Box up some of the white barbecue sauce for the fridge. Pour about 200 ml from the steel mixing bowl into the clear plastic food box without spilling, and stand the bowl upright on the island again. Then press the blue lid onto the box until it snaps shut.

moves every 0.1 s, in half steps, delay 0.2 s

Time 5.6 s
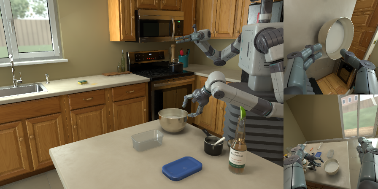C516 R574510611433508426428517567126t500425646i512574647m488574647e666555713 L563602529454577545445436554044t500532645i512471646m488471646e676593493

hold
Le501490469
Le501478434
Le498470419
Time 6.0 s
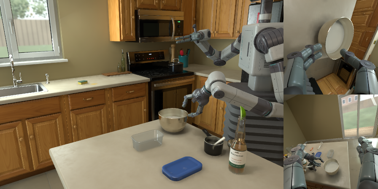C516 R574510611433508426428517567126t500425646i512574647m488574647e666555713 L562602529454577545445436554044t500532645i512471646m488471646e676593493

Le495464419
Le492460422
Le489456425
L503498500e487454427
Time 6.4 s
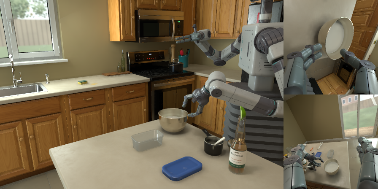C516 R574510611433508426428517567126t500425646i512574647m488574647e666555713 L562602529454577545445436554044t500532645i512471646m488471646e675587477

Le482448429
L503498500e479446431
Le476440434
Le475440441
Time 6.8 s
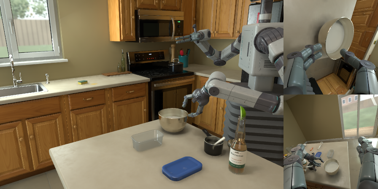C516 R574510611433508426428517567126t500425646i512574647m488574647e666555713 L562602529454577545445436554044t500532645i512471646m488471646e671577461

Le472436444
Le468432448
Le467432454
Le463428458
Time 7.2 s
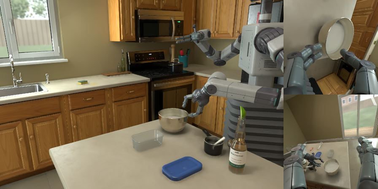C516 R574510611433508426428517567126t500425646i512574647m488574647e666555713 L562602529454577545445436554044t500532645i512471646m488471646e665563448

L503498500e467438468
Le482466484
hold
hold
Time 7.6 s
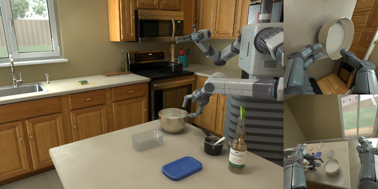C516 R574510611433508426428517567126t500425646i512574647m488574647e666555713 L562602529454577545445436554044t500531645i512471646m488471646e657548439

L498514504t500496500i500504500m500504500
L494534508t500495500i500505500m500505500
L491548511
L491556511t500495500i500505500m500505500
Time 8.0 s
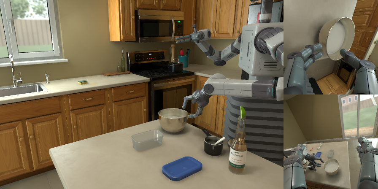C516 R574510611433508426428517567126t500425646i512574647m488574647e666555713 L562605530454577545446436554041t500530645i512472646m488472646e656548438

L494550508t500496500i500505500m500505500
L498540507t500496500i500505500m500505500
L500528503t500496500i500505500m500505500
L501518501t500496500i500505500m500505500
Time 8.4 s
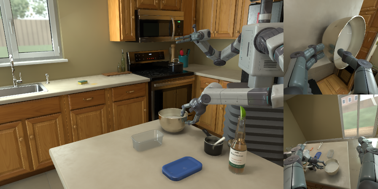C516 R574510611433508426428517567126t500425646i512574647m488574647e666555713 L560616532454577545446436554029t500524645i512478646m488478646e654554442

L503510500t500496500i500505500m500505500
Lt500496500i500505500m500505500
Lt500496500i500505500m500505500
Lt500498500i500505500m500505500
